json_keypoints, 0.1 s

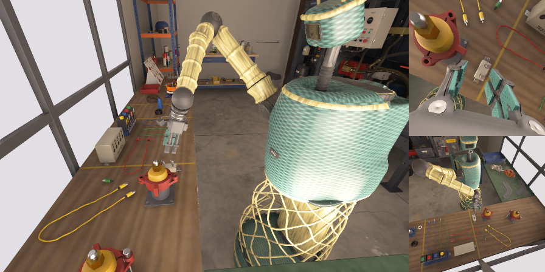R 621 -181 173, 29 -7 -95, -4 -100 6, 49. Base. Camera 700 552 651, -27 -82 -51, -95 31 1
{"arm": {"points": [585.9, -173.1, 286.9, 622.7, -147.1, 170.5, 619.6, -215.7, 174.5]}, "base": [0.0, 0.0, 0.000]}

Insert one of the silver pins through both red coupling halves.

{"arm": {"points": [573.0, -203.7, 254.3, 620.6, -178.3, 141.8, 609.5, -246.1, 142.8]}, "base": [-0.1, 0.0, 0.000]}
